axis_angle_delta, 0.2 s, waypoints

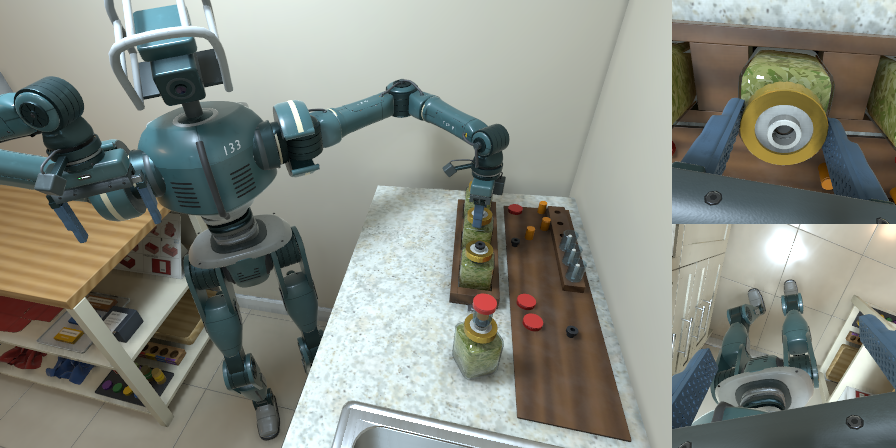R 320 -147 396, 0 0 -100, 0 -100 0, 110. L 255 612 126, 0 0 -100, -74 67 0, 60. Base. Camera 937 92 761, -77 16 -61, 29 95 -11

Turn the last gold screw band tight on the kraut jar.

right position: 0.0 0.0 0.0
left position: 0.0 0.0 0.0; rotation: -0.18 0.10 -0.98 2.0; gripper: 4.7
base: 0.0 0.0 0.0
